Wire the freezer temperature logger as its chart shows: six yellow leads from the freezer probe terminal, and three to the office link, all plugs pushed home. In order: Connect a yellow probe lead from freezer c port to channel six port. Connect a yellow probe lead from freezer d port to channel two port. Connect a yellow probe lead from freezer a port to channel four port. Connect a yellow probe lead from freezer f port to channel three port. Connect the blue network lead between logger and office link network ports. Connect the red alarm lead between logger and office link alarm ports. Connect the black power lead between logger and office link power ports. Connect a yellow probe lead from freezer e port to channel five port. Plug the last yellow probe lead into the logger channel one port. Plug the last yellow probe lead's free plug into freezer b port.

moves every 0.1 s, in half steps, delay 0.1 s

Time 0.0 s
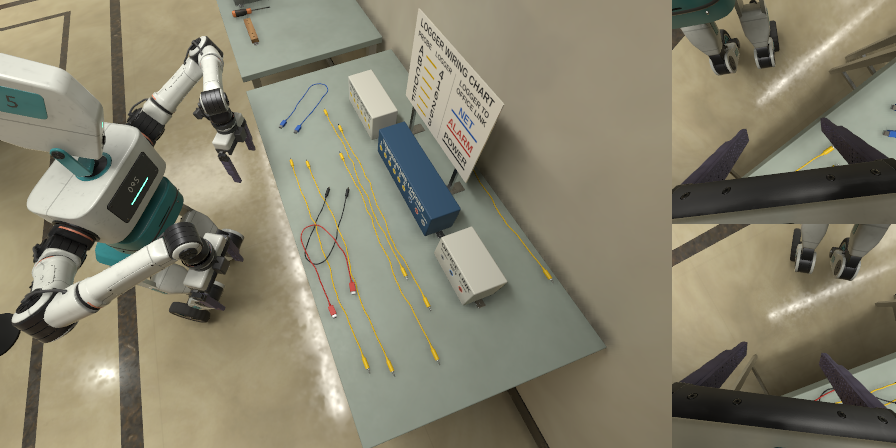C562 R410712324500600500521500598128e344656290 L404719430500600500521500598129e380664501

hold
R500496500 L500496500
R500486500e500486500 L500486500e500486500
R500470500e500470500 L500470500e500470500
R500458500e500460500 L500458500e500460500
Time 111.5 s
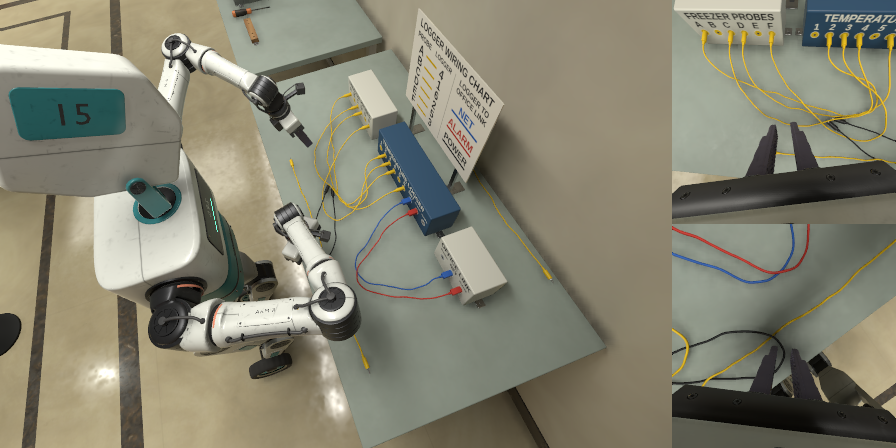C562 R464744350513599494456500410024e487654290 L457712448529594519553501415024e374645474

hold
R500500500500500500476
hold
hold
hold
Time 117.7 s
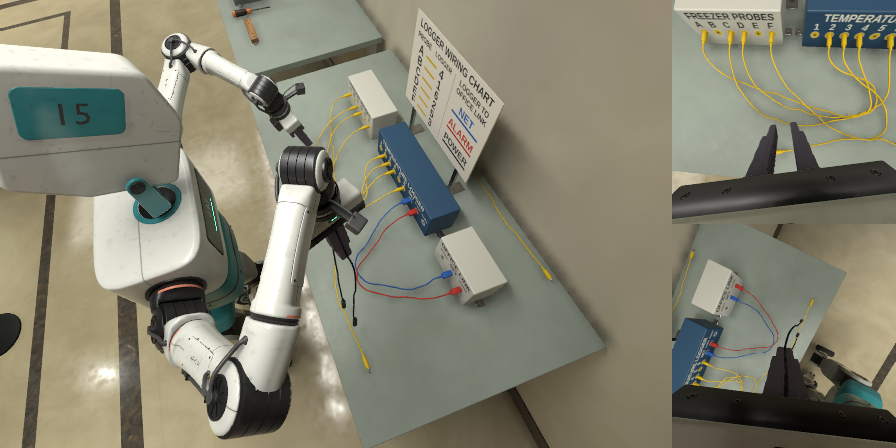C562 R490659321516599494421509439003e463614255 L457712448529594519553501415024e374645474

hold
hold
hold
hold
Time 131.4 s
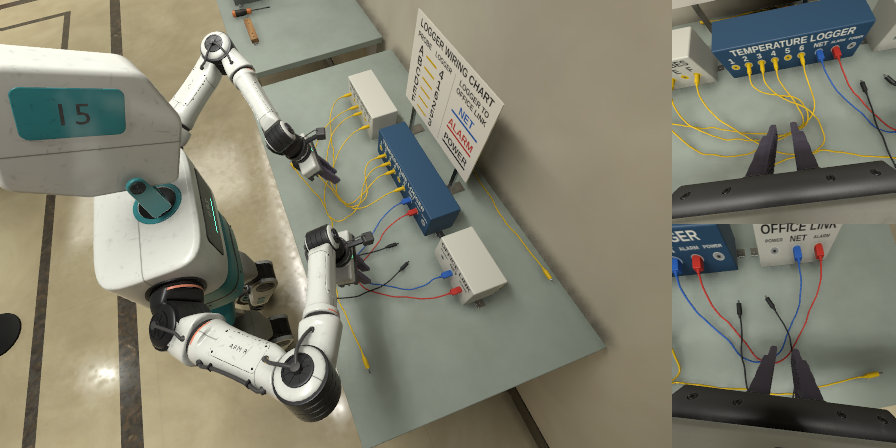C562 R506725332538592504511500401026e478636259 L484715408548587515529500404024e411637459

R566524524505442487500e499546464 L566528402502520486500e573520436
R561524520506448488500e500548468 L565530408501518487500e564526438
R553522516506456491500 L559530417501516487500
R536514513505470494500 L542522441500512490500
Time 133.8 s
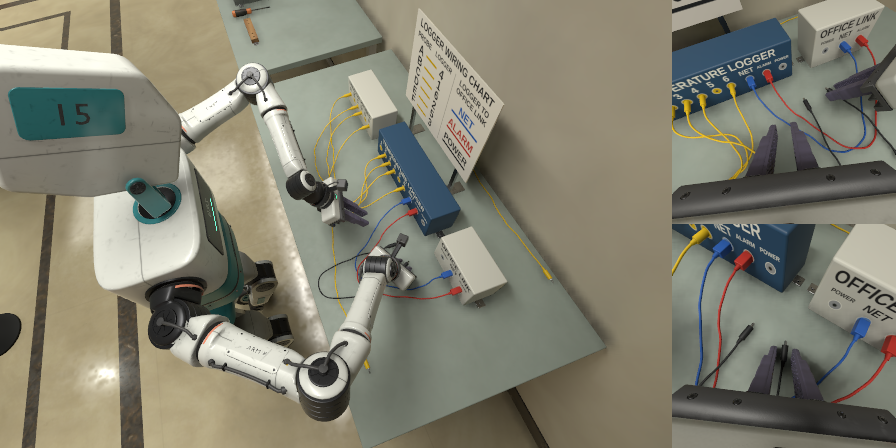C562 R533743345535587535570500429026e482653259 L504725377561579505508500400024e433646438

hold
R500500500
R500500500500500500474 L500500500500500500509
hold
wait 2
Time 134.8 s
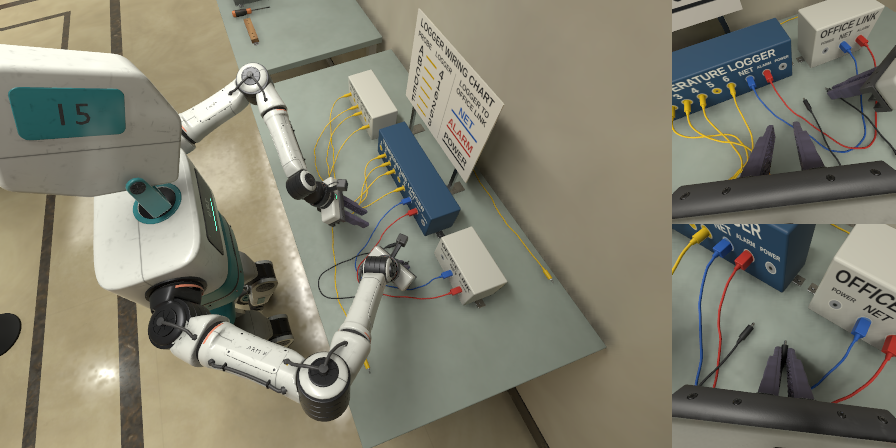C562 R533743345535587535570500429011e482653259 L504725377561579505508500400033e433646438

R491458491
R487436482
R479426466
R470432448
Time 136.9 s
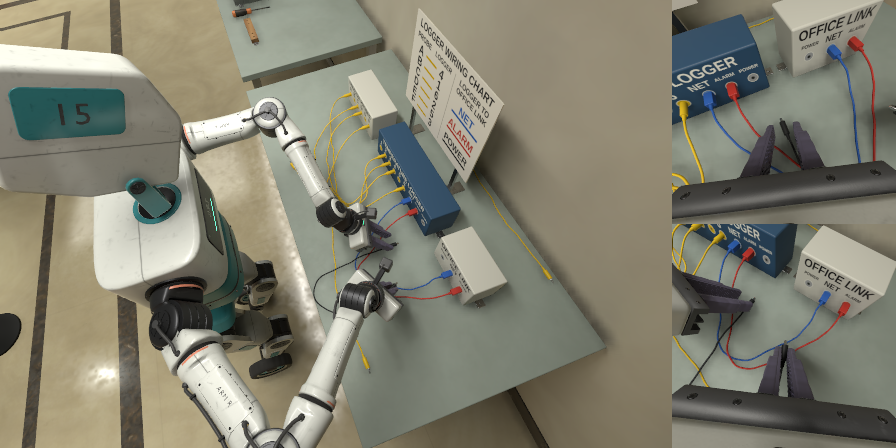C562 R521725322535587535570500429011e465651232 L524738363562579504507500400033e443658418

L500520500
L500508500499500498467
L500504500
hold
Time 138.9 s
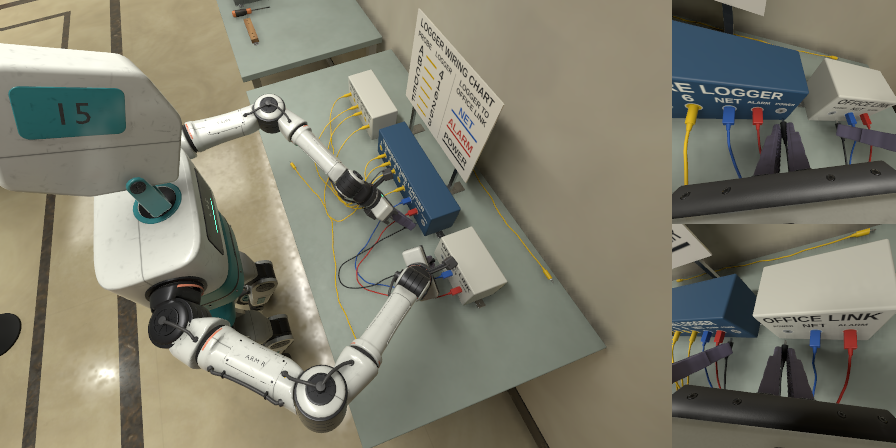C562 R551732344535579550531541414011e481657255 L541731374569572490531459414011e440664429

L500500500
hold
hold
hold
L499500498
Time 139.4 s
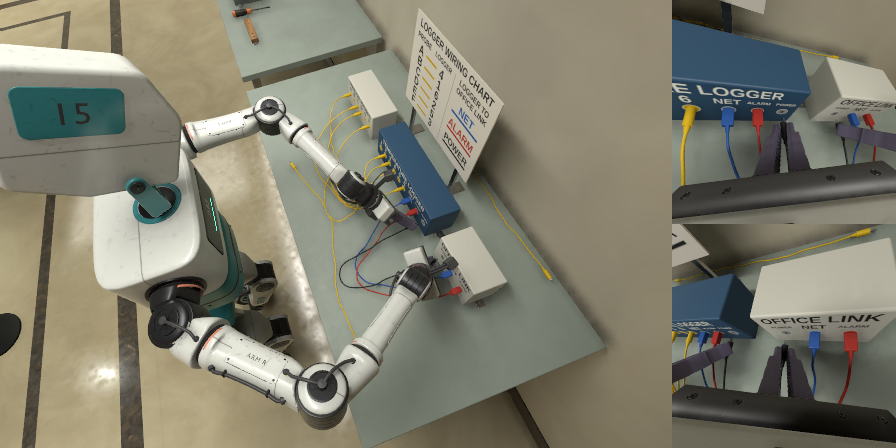C562 R551732344535579550531541414011e481657255 L541732374569572490530459414011e440665429

L500500497
hold
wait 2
R507500503 L505500504
R516500506 L512500506500498503500
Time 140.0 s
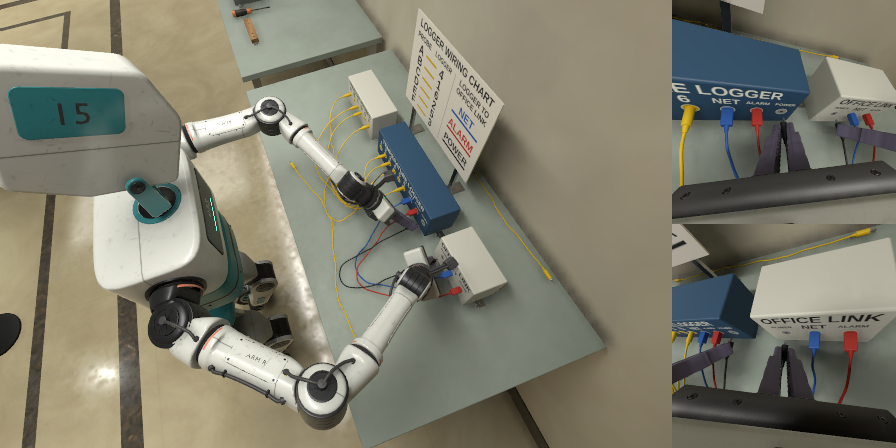C562 R551732344535579550531541414011e481657255 L541732374569572490530459414011e440665429

R519500509 L517500507
R520498508 L517500507
R519498506 L519500509
R521498505502502499500 L519500509500500497500
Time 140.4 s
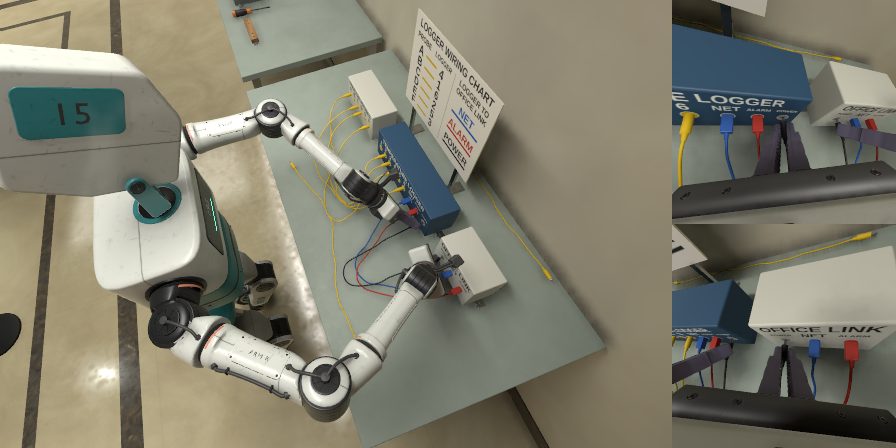C562 R555732346535579550531541414011e482658258 L544732375568573491532459414011e441665427

R525496507 L523496511
R526494506501502494500 L524494513502498496500
R529496506 L526496513
R525498507 L526498513
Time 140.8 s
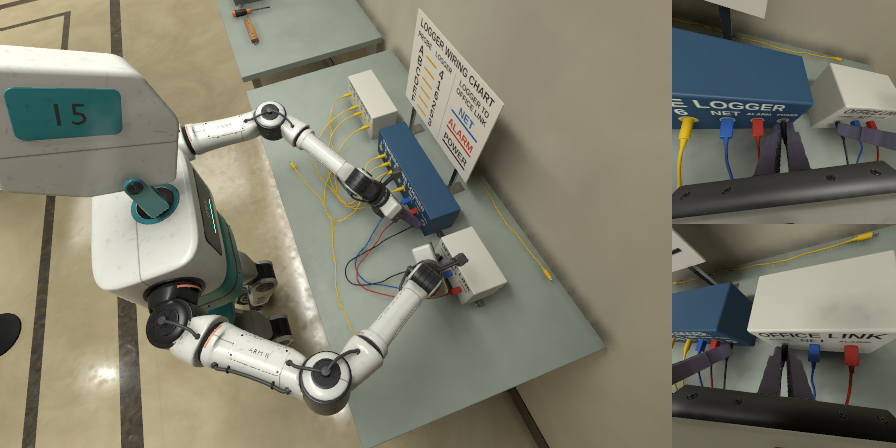C562 R557732346534580550531541414011e483659261 L546732376567573490532459414011e441666425

R525500507504504495500 L524500510
R526500509 L524502510
R527498508 L525500512
R527496508 L525498512
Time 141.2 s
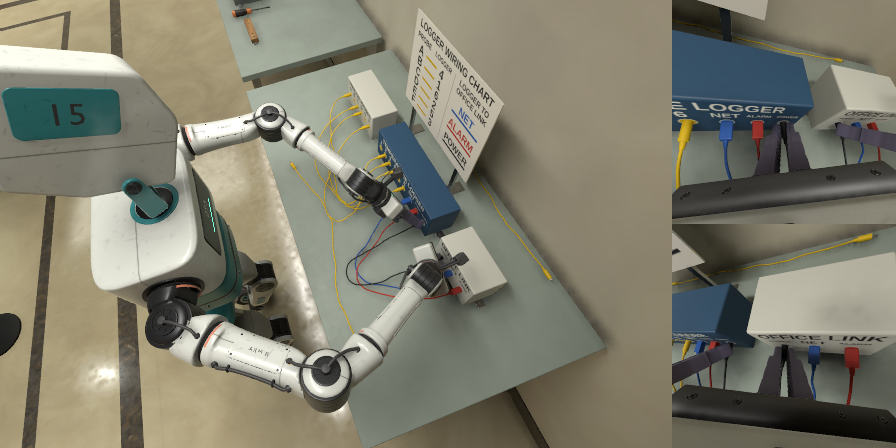C562 R557732346534580550531541414011e483660262 L547732376568573491532460414011e442667424

R518498504 L516498508
R508498501502502496500 L505500504
R506498501 L502500503500500497500
hold
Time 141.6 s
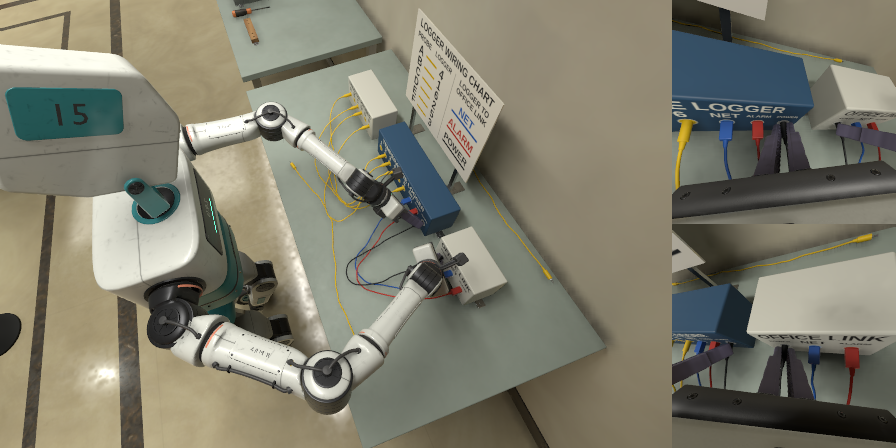C562 R557732346534579550531541414011e483659261 L547732376568572491531459414011e441666425

hold
R503500500 L501500502
R500500500500502497513 L498500501500498500513
R499500498 L497500500
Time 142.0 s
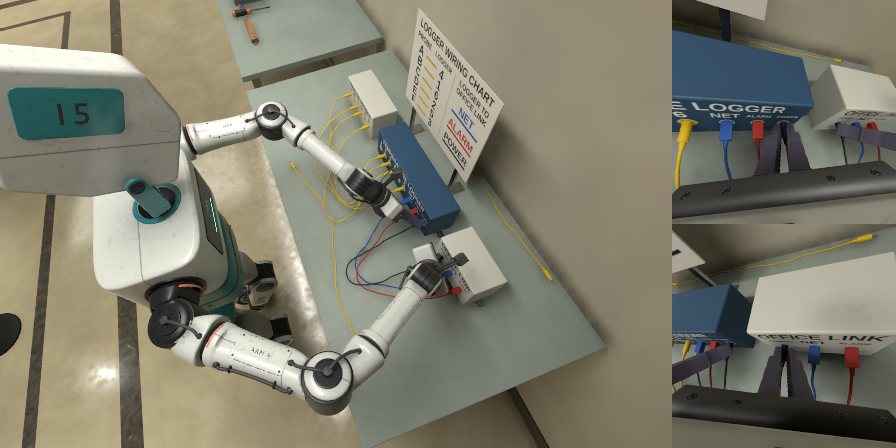C562 R557732346535579550531541414011e483659260 L547732376568572490531459414011e441666425

hold
hold
hold
hold
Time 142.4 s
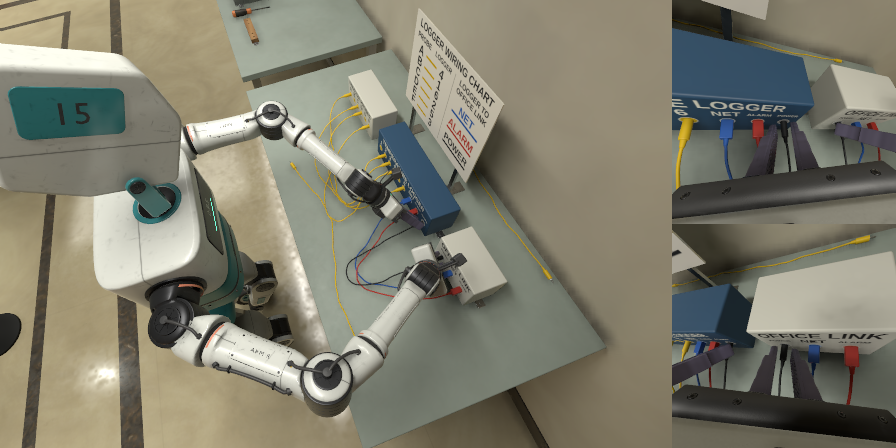C562 R557732346536579550531541414024e483659260 L546732376568572491532459414024e441666426

R500498500 L498498501
R497492495 L488488501
R492482489 L475476503
R482468478 L452460512501496502500
R475460469500504500500 L430452525502488503500e477450548
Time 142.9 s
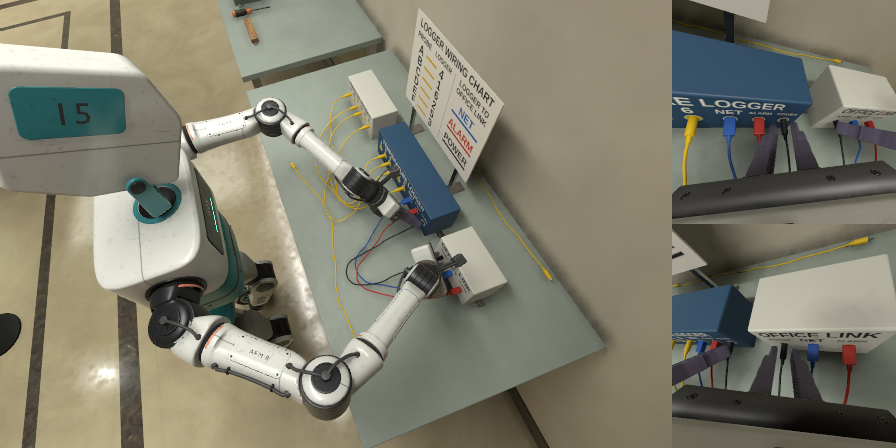C562 R556731345536579550531541414024e482658258 L543730376568572491532459414024e440664428

R463460455496516498500 L411462541505474507500e474446546
R451468444492528499500 L402480555507464510500
R442480438488540501500e468454459 L396492564508458514500
R437492435486550500500e475464471 L394498568507454517509
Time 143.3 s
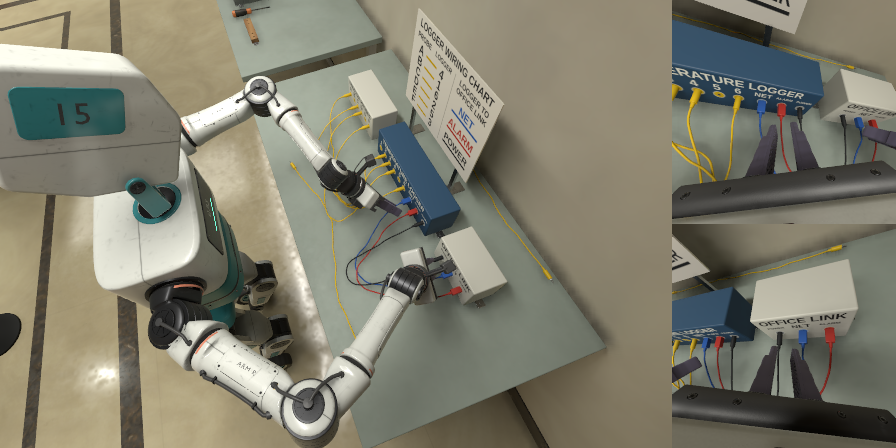C562 R548722336542580543521538410024e476650248 L526722384566575505547463420024e435654438

R435498433486554500500e483476483 L394500568504452517500
R435502433485556503500e492482496 L395502567504454517500
R435506433483556504500e501484509 L394506568503454518500
R435510433483554504500e506484515 L395508570501452519500
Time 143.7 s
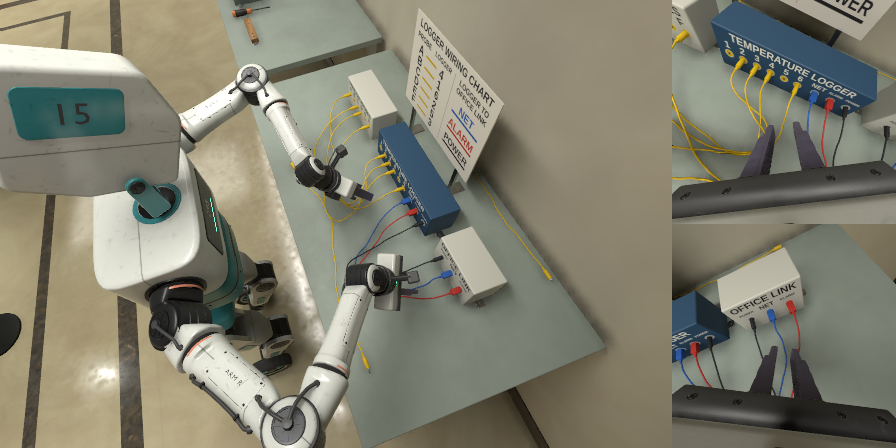C562 R534721321553583516484529405024e472644243 L503721399552581527575472439033e430650444

R434514431485554506500e509486520 L394512568498452518500
R434518431484554509500e513490525 L394516568498452518500
R435520433485554510500e513496522 L394518568498452518500
R435524433486554512500e513512515 L395520567496452518500
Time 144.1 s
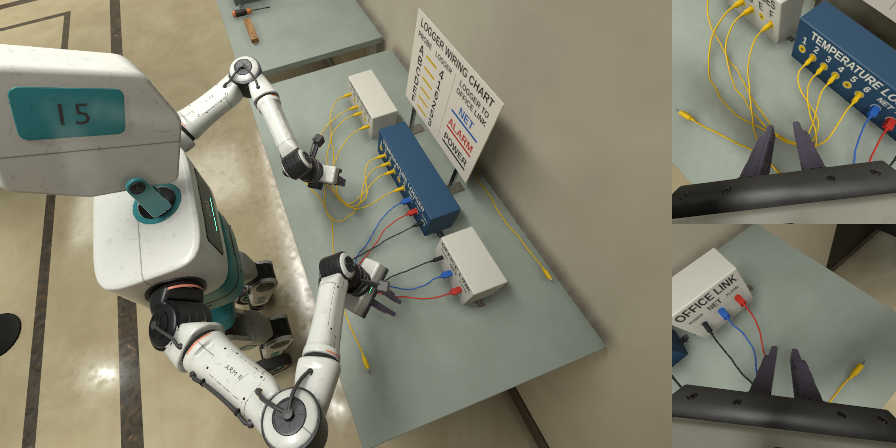C562 R520723307551585486447518417024e473642246 L480723414530586541593482469033e425649451

R434528434489554513500e512526506 L394522565493452517500
R435530436490552514500 L394526565492452516500
R445526443492546513500 L400528563492454513500
R455524454493538510500 L410526556492460513500
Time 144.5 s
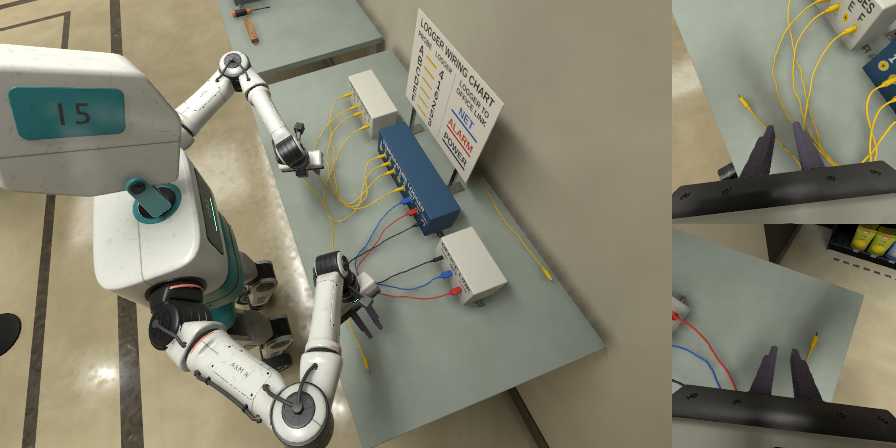C562 R506729292533587463418507443024e475646247 L458728428505590543600492504033e414652461

R467518467496526508500 L435518539494470509500
R478510479498516504500 L459512524496480505500
R490504490498508501500 L481506511e485494506
Re501496502 L495502503e499494498
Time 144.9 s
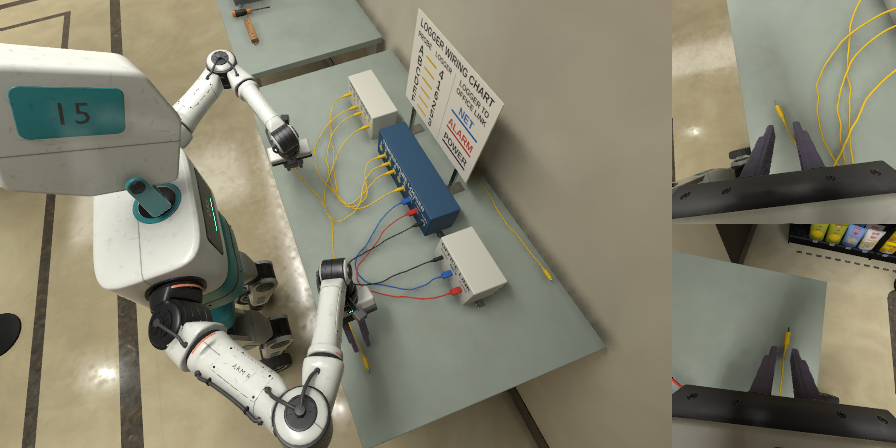C562 R498733285520587454408501462024e475648246 L443732438490592537596499528033e402655469

hold
hold
hold
hold
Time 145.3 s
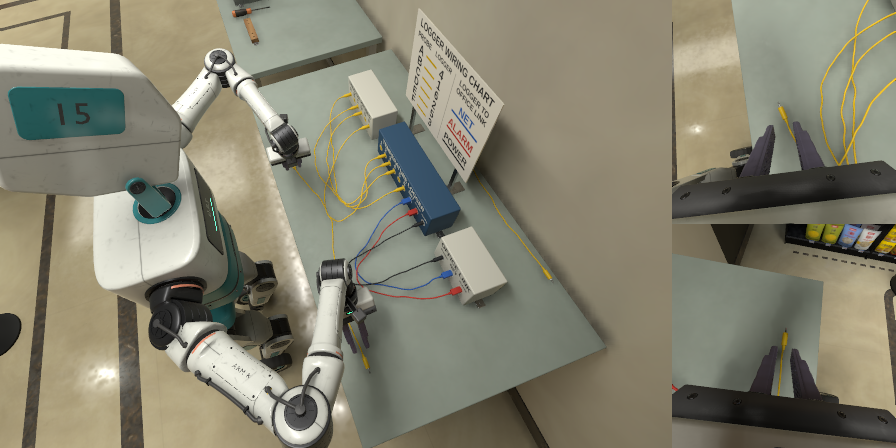C562 R498733285519587454407500463024e475648246 L442732438489592537596500528033e402654469

R505506487 L498508514500498500500
R510514473 L494518529
R515528462 L491532539501498502500
R516538460500502500500 L489542540
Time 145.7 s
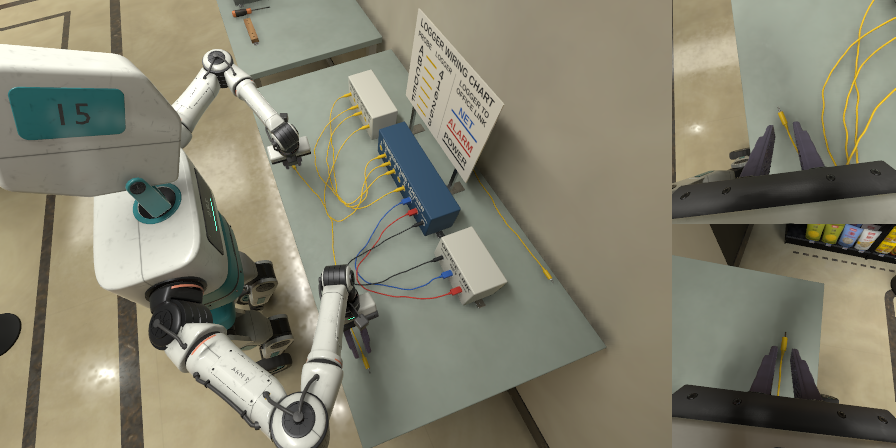C562 R499735281519587454407500463024e474649244 L442735442489592537596500529033e400655470

R510540473e492532481 L494542526500498500500
R504532492e500528493 L497534510
R502520499 L498520501
R500510500500500500476 L500510500500500500467
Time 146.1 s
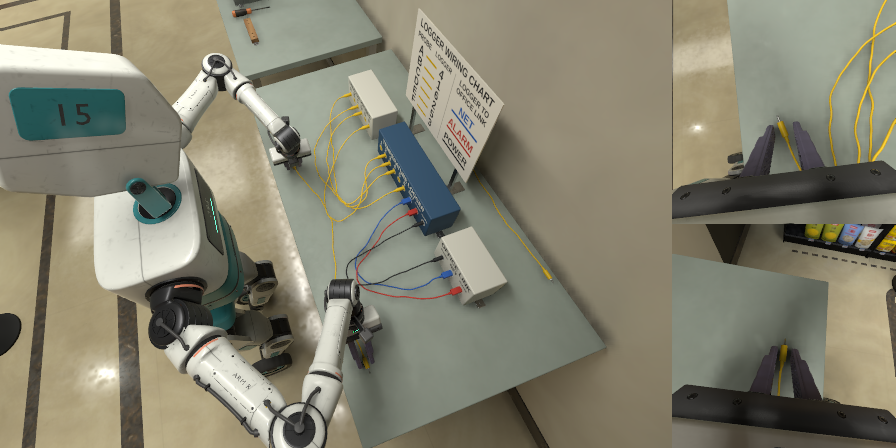C562 R501743276518587453407500464024e472655240 L440743447488592537595500531033e396659471

hold
hold
hold
hold
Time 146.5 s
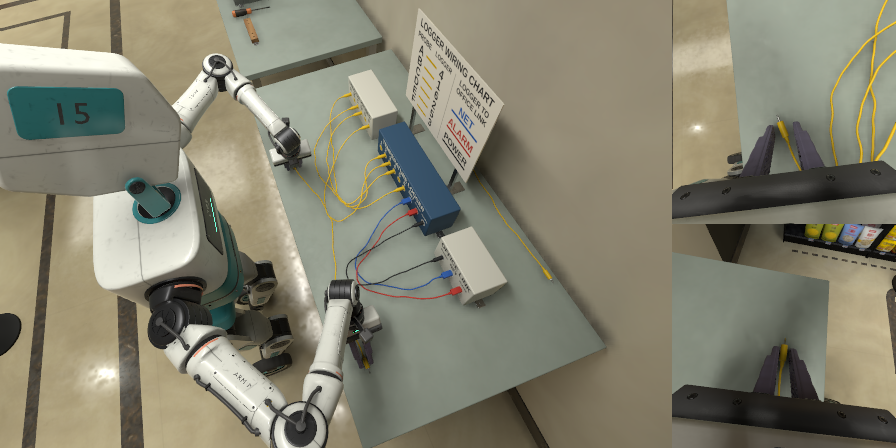C562 R501743276518587453407500464012e472655240 L440744447488592537595500531023e397660471

hold
R500498500
R498484504 L500494497
R498464511502498499500 L502484496
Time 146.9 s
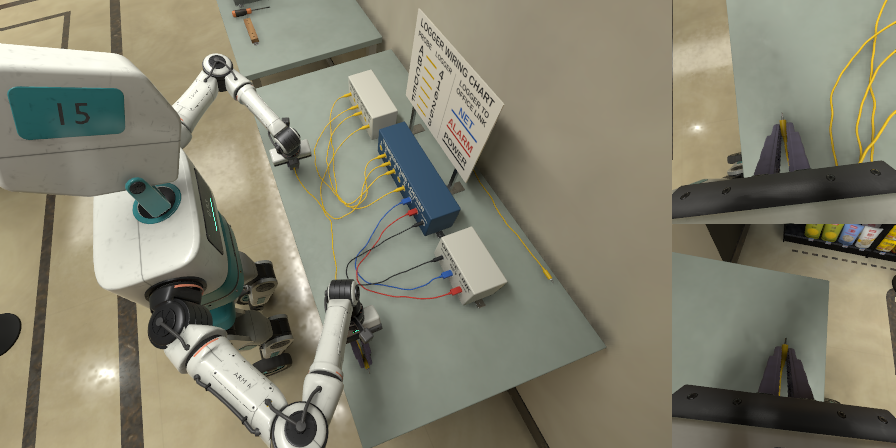C562 R501743276518587453407500464011e472655240 L440744447488592537595500531011e397660471

R497440527502494499500 L503470493500502500500
R496424547500490497500 L504458492
R502432575502480496500 L511448495500508500500
R508452597503472493500e531464561 L518442502500514500500
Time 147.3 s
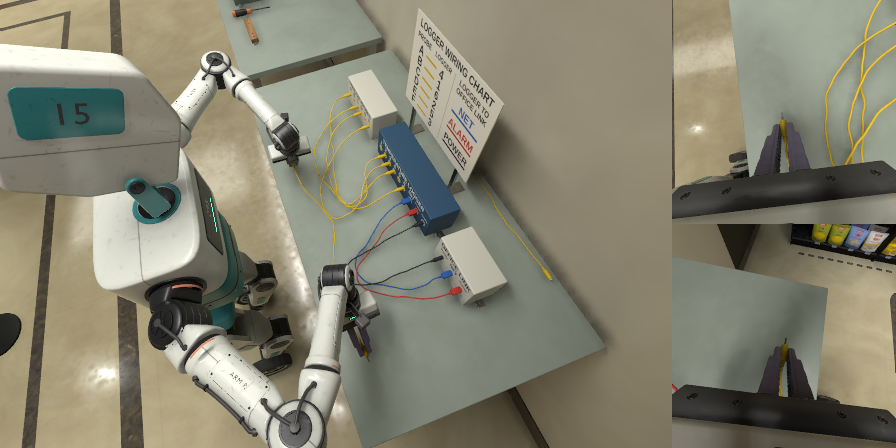C562 R500729284523587456409502458011e473651242 L441736445488592538596500529011e397657471

R511468610504466492500e533470575 L529444514500524500500
R515474614506462491500e528476571 L537452525500534500500
R516480616507460493500e523482567 L543460536500542500500
R514482617510460493500e518484563 L547468543500548500500
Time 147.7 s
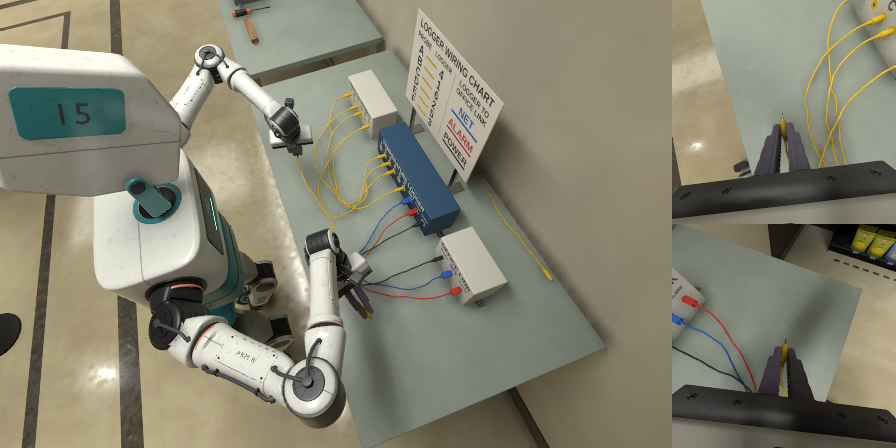C562 R503722308538586466424509436011e479645256 L448725449497592539600500508011e395652471

R514484617510462493500 L548476544500550500500
R514484617510462493500 L550478546500550500500
R514488617510460493500 L550484546500550500500
R514490617511460495500 L550488546500550497500e470498506
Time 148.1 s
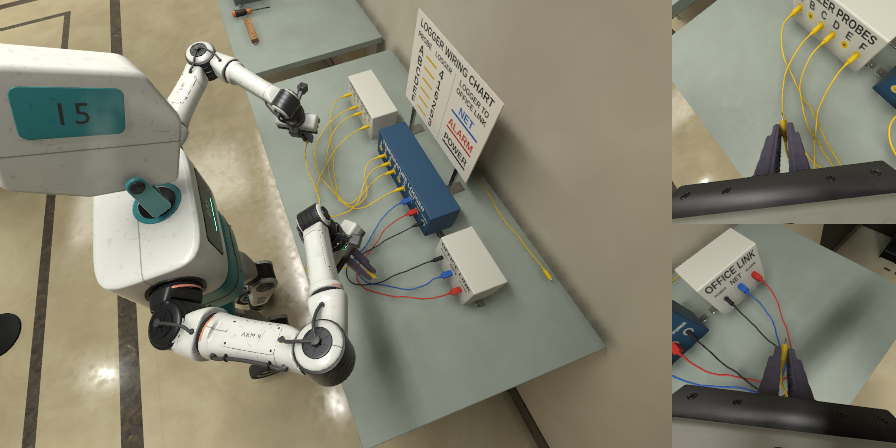C562 R506719334550585485446516417011e483642271 L459719459510592537596501471011e389651473

R514492617511460495500e505498545 L548494544500550497500
R516494616512460496500e504502544 L548496544500550500500
R517498618512460496500e504510541 L548504544500550500500
R517504618512460496500e505518538 L550510546502550499500
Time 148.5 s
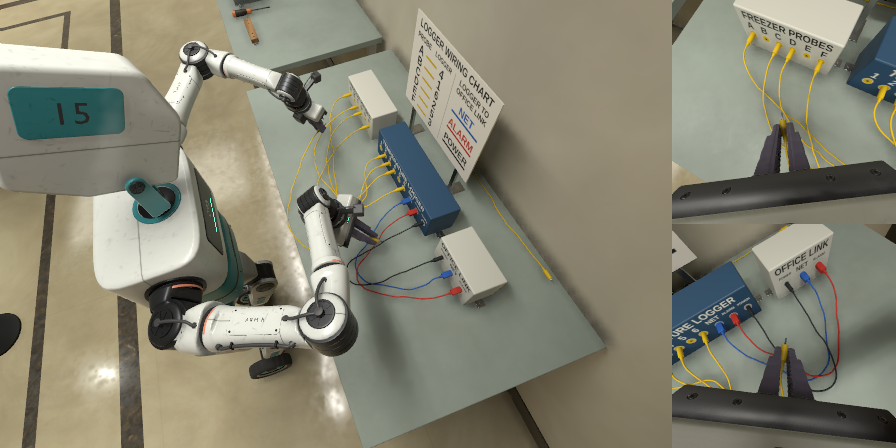C562 R510717360554584507473524407011e485642282 L470718468523592530579501438011e384651474

R514508617513460498500e504524541 L547516545502550499500
R514512617512460499500e503524539 L547518543499548498500
R516514616512460499500e503530542 L548522540499544498500
R516514616513460501500e501534543 L545526536502536499500
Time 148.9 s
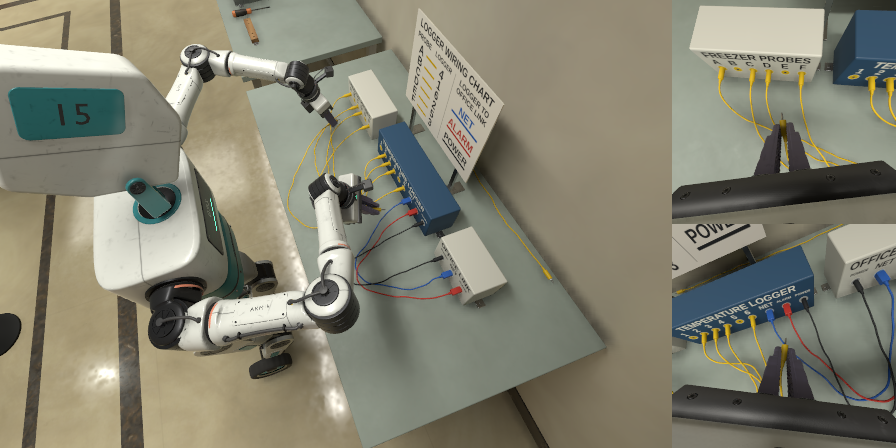C562 R513719385549582529502532405011e486646292 L480722478533592519552500414011e383654475

R518518612513462501500e499538547 L542530529502526499500
R522524604511466502500e496542550 L538532522502518499500
R532536583508474501500e494546546 L534532517500510500500
R542546559506484501500 L528530512500504500500
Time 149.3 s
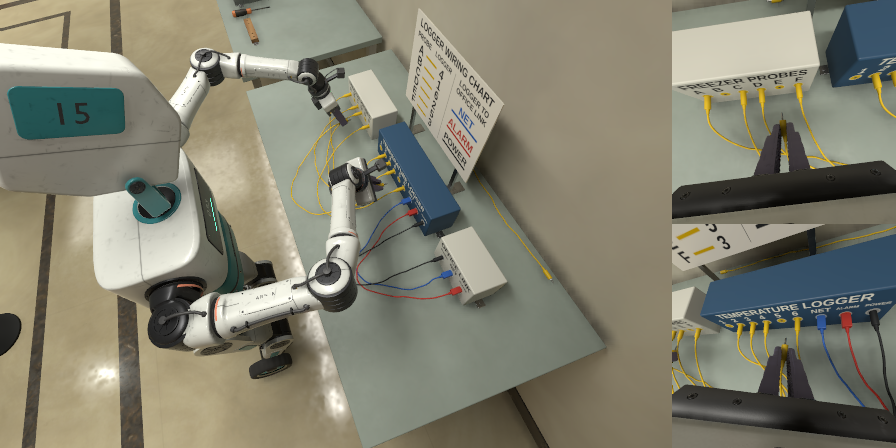C562 R517724409538580546526539412011e485654303 L489729484536592514535500406011e389656474

R540544533504492499500 L520522508
R532534514 L511514505
R518518502 L506504501
hold
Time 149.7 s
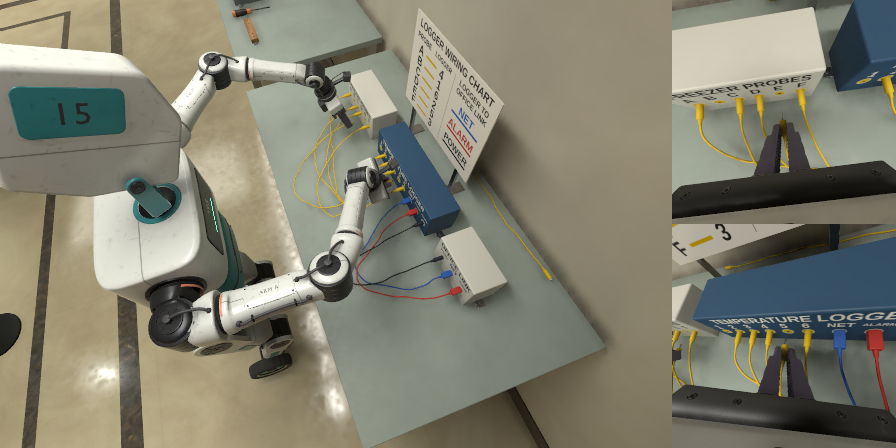C562 R525732416535579551531541414011e484663310 L493733486536592513534500406011e394658472

L500500500
hold
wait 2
L510500503
L520498508
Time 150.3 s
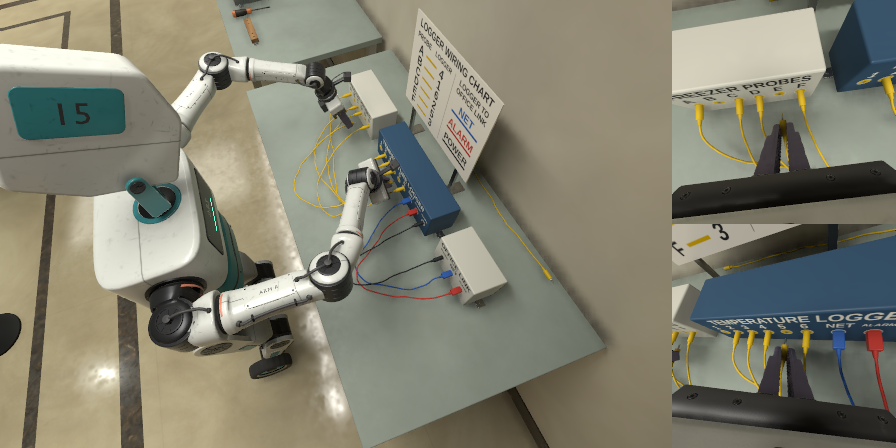C562 R525732416535579550531541414011e483663310 L493733486536592513535500406011e395659472

R507502503 L531498510500502500500
R512502506498500501500 L535498512
R515502507 L531500512502500499500
R519500506 L524500510
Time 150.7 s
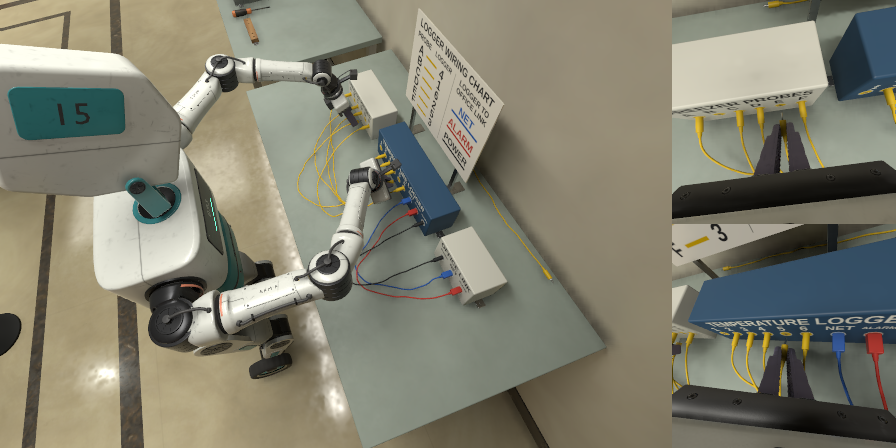C562 R526732416535579550531541414011e483664311 L499733488536592513534500406011e401659469

R525498507 L524498510
R527498508502502499500 L527496510500500497500
R527496508 L527494510
R526494506502502496500 L524492510
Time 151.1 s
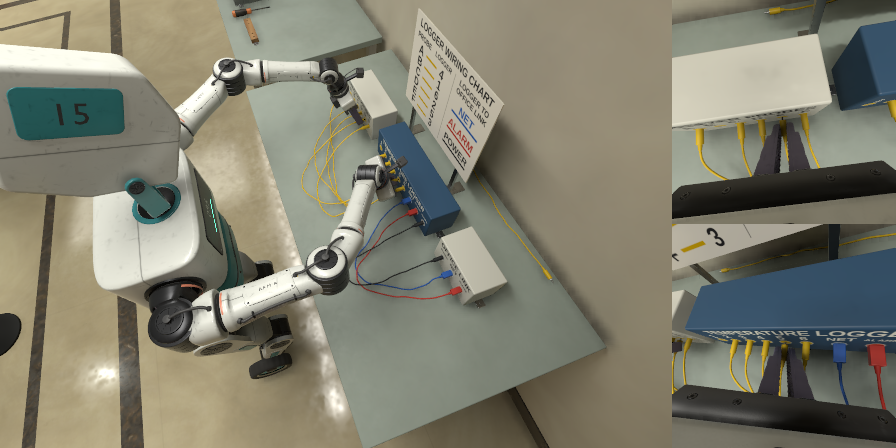C562 R530732418534580550531541414011e482666315 L504733489536592513534500406011e406661467

R526496506 L525494512
R523498505 L521496509504500492500
R526500509 L524498510
R529502509 L525500512
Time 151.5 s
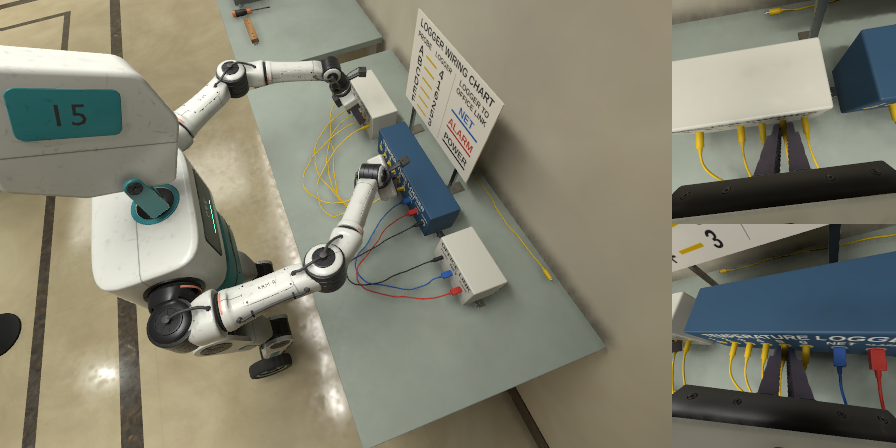C562 R531732418534580550531540414011e481667316 L505733490535593513534500406011e409661465

R529500509503504493500 L527498510
R527498508 L525496512
R518498504504502495500 L515496507503500493500
R508500501 L507498503
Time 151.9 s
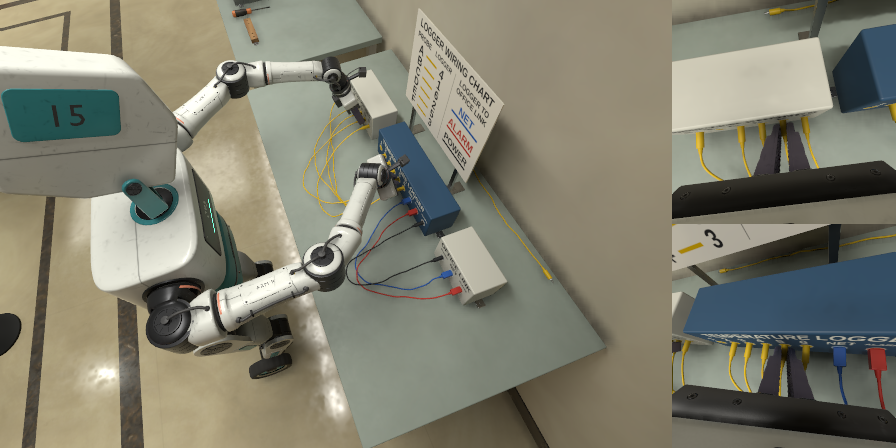C562 R531732418534580549530540413011e481667317 L505733490535593513534500406011e409661465

R507500500 L504498502
R507500500 L505498504500500497500
hold
hold
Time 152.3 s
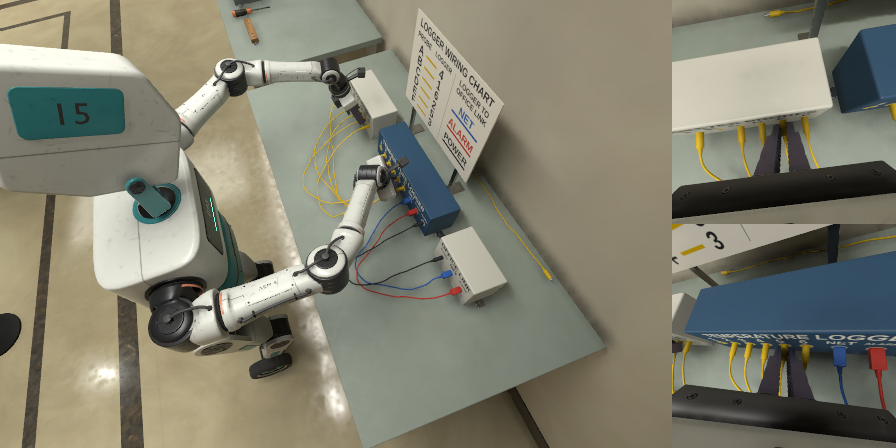C562 R531732418535579550531541414011e482666315 L505733490536592513533500406011e407661466

R504500499 L501498502
R502500499500500500513 L498498501500500497513
R499500498 L497498500
hold
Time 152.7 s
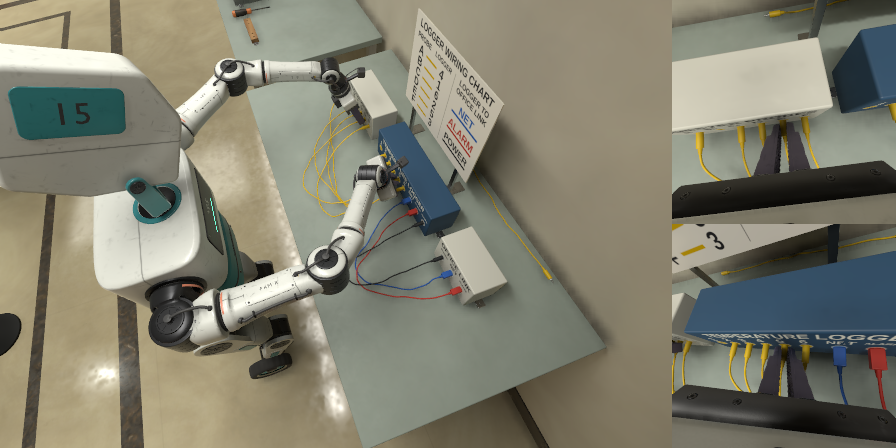C562 R531732418535579550531541414011e482666315 L505733490537592513533500406011e407661467

hold
R499498498
R496486491 L500500500
R489470478499502498500 L497496500
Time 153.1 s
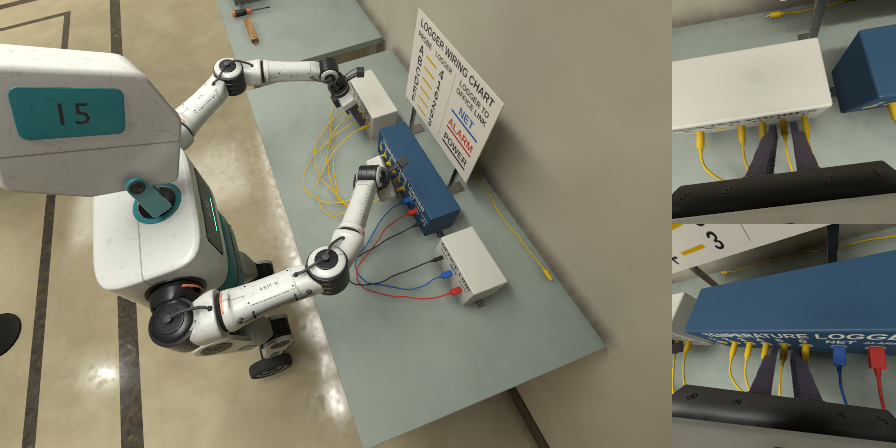C562 R530732418535579550531541414024e482666314 L504733490537592513533500406024e406661467

R485454452499506498500 L496488498
R482444427499510498500 L496484498
R489456398496518498500e516448412 L493478497
R495474379495526496500e510452410 L490474497
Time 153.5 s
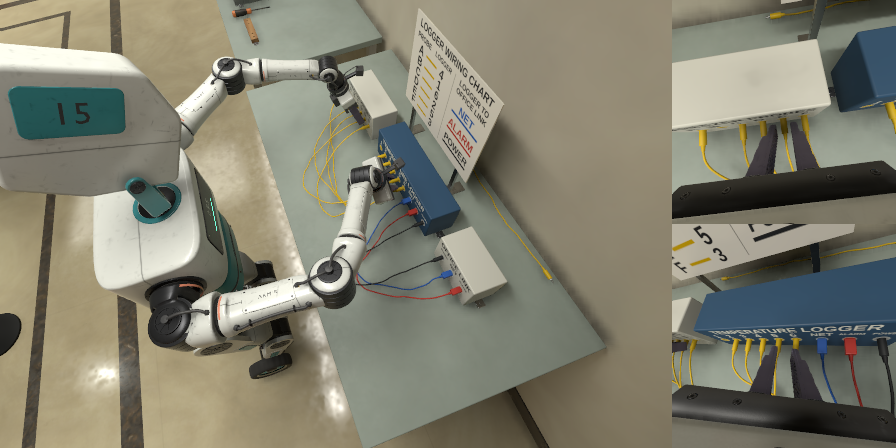C562 R528723408538579548528540413024e485658303 L504731489537592513534500406024e405660467

R498486372495530496500e504466409 L487470495500498500500
R499488371493530497500e499474415 L483468493
R501488370493530497500e493474417 L480468489500498500500
R500488368493530497500 L475470488501496502500
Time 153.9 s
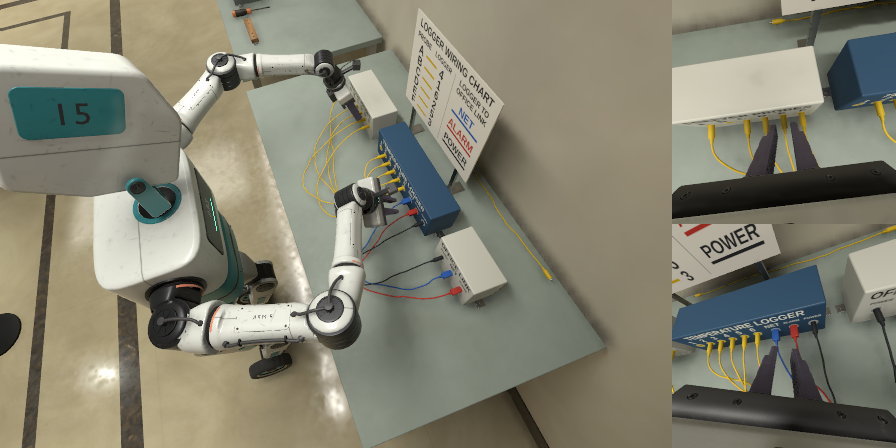C562 R527719381550579537511536407024e486650283 L501724488537592513534500406024e401657469

R500488368492530499500 L470474485500494503500
R500490368490530497500 L466476483498494501500
R501490370490530497500e478488430 L465480481498494501500
R501490370492532499500e474490432 L462482481500492503500
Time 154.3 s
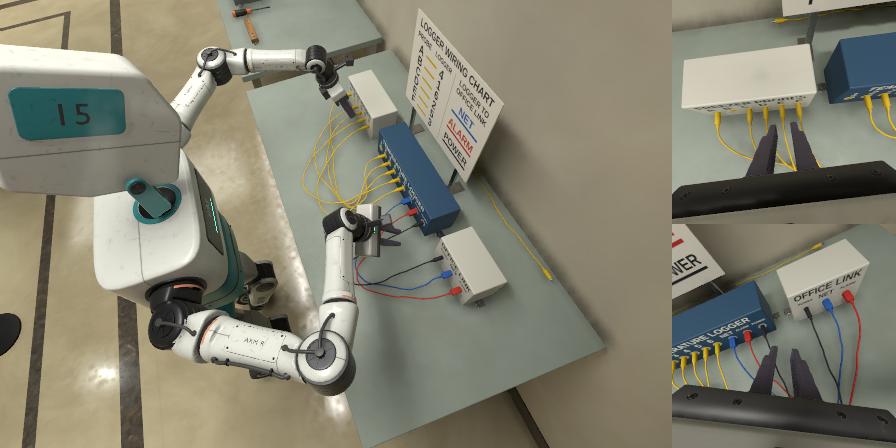C562 R526716353558579521491532406024e483647265 L495718485536592515538500407024e395654471

R501492367492532499500e470496430 L459484480500492503500
R501492367492530499500e465500427 L458484478498492501500
R500492368492530499500e462506429 L459486477498492501500
R500494368490532500500e461508435 L461486479500492503500
